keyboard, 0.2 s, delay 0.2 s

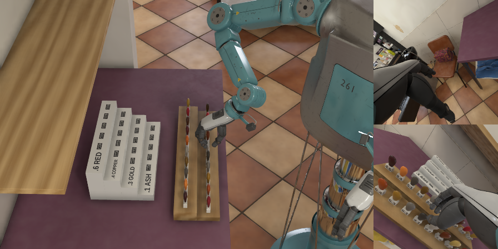R 74 1138 1160, -7 100 0, -100 -7 2, 13, tips 16 34 123, 23 62 125, 6 62 124. L 393 978 740, 0 100 0, 72 0 69, 96, tips 15 12 123, 21 -106 124, 4 -106 125. Base. Camera 1247, 0 67 74, 100 0 0

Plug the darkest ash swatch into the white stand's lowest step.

R> a2 f5 z4
